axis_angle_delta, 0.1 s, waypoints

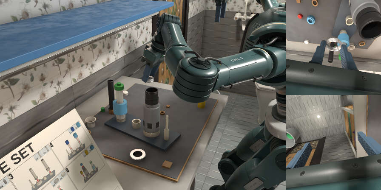R 309 -298 1191, 0 0 -100, 0 100 0, 110. L 437 241 1063, 36 -6 -93, 15 99 0, 35. Base. Camera 67 1016 1427, 40 -79 -46, -89 -45 -1

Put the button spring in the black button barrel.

right position: 0.0 0.1 0.0; rotation: -0.89 -0.45 0.01 0.1
left position: -3.5 5.4 1.2; rotation: -0.08 0.87 0.49 0.7; gripper: 3.1
base: 0.0 0.0 0.0
